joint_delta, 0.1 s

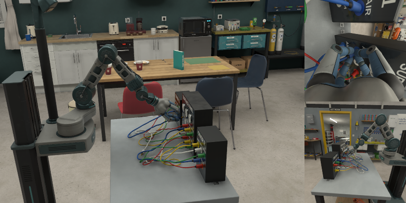R joints -64 73 27 123 -9 -22 35, 663 122 148, 80 3 -61, 46 -69 56, 8, tips 0 -18 157, 8 0 153, 0 9 153, -23 0 159. Torso joints 589. Base. Camera 349 -1524 862, 9 93 -35, 99 -11 -3

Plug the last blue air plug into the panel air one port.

R509487502481505527508492t499511495i491500494m500490494r528505485 B500500500
